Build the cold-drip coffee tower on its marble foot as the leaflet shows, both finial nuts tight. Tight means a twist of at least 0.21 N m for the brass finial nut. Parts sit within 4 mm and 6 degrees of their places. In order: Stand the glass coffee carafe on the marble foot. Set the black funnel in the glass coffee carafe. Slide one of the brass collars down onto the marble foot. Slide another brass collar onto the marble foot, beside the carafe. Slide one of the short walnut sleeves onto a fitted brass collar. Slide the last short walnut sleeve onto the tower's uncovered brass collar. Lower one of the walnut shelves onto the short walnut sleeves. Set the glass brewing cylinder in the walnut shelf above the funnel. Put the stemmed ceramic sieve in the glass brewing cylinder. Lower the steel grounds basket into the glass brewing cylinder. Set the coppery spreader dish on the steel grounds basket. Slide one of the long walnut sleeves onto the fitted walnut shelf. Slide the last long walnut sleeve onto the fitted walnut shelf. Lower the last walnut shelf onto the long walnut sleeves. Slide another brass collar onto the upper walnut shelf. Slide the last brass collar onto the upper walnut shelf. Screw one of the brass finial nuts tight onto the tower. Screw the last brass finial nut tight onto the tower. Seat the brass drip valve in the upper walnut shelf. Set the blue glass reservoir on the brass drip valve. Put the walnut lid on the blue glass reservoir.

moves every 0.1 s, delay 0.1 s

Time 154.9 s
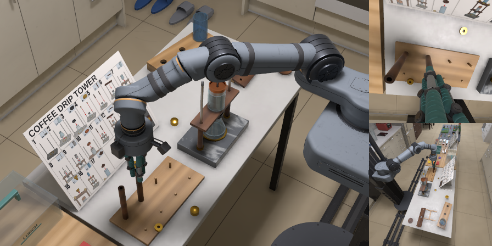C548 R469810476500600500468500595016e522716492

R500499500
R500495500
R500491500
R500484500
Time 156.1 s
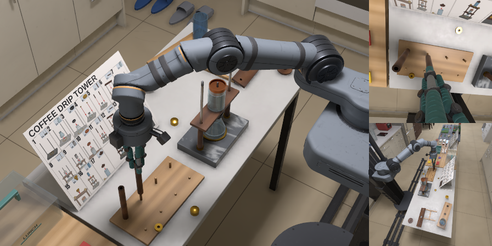C548 R469800476500600500468500595016e524710492

R511478515
R515469521
R519463526
R521460528
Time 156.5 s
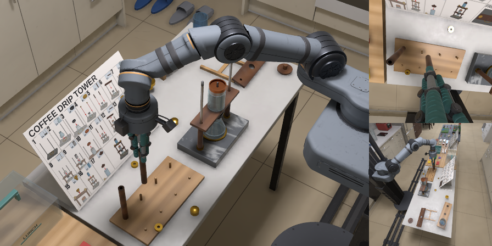C548 R473791482499600500468500595016e529703497

R522458528
R522458528
R522458528
R521458529
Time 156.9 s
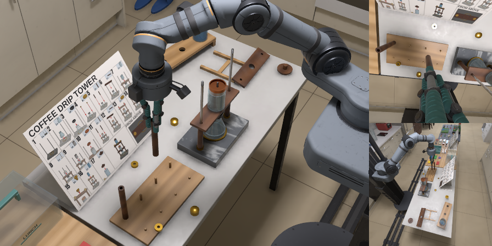C548 R482773494499600500468500595016e540689507

R521458529
R522459529
R522459528
R521458529
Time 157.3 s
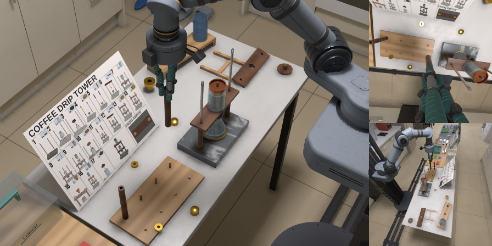C548 R491755507499600499468500595016e551678514

R521458529
R520459528
R519462526
R517466522
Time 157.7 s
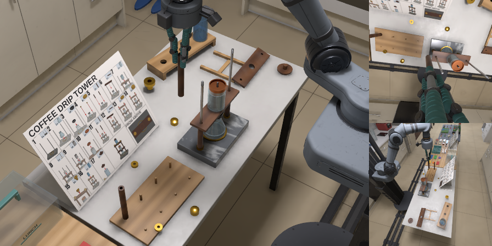C548 R500736519499600499468500595016e559671520

R512475516
R507485510
R503494505
hold
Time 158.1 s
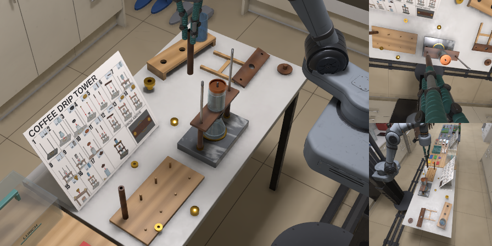C548 R506725527500600500469500595016e562669522

hold
hold
R503502498
R508504496
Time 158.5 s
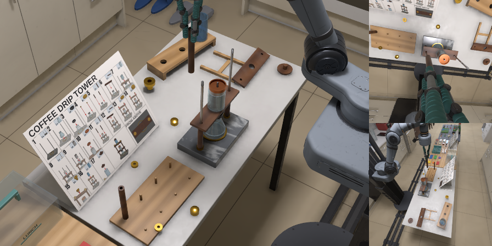C548 R506724527500600500469500595016e562669522

R515506493
R519507492
R516506493
R510505495
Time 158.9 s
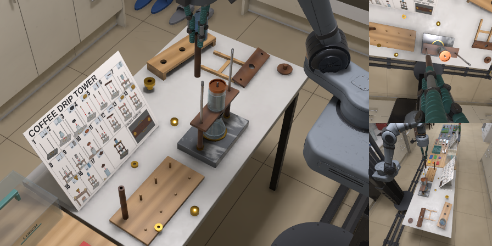C548 R512727525500600500468500595016e569667522

R504506497
R501507499
R500506500500500500500e501503504
R500506501
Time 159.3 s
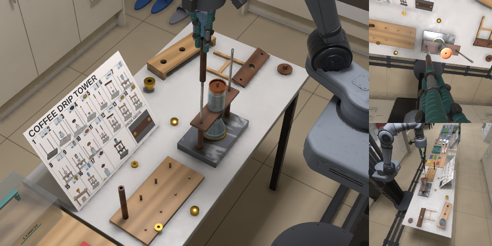C548 R514730523501600500469500595016e573666522

R501507501
R500507500
R500507499
R500507500500501500500
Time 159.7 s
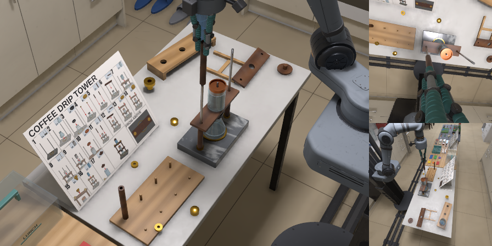C548 R515732523500600500468500595016e573667523

R500506500500508500500
R500504500500515500500
R500504500500519500500
R500503500500517500500
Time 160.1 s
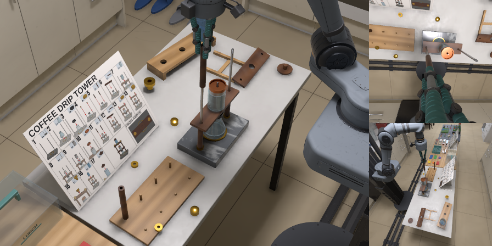C548 R515735523500600500480500598016e573667523

R500503501500503500500
R500503500500488500500
R500503500500482500500
R500503500500482500500
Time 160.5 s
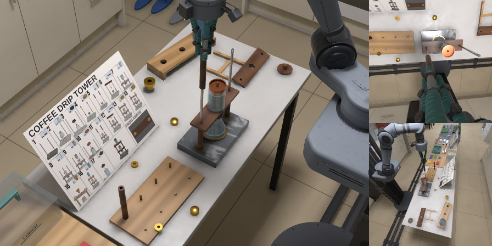C548 R515737523500600500485500599016e573667523

R500502500500489500500
hold
hold
hold
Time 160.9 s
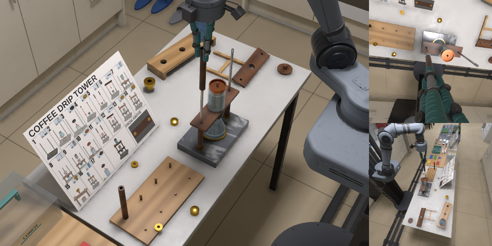C548 R514738523500600500469500595016e573667524

hold
hold
R501500500
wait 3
R500505500
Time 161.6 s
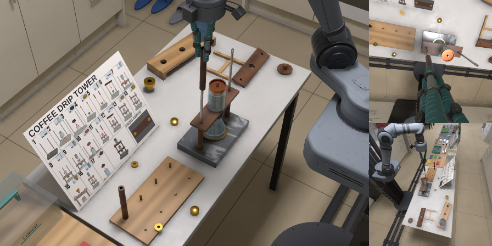C548 R515738523500600500469500595016e574667524

R500513500
R500524500
R500532500
R500536500
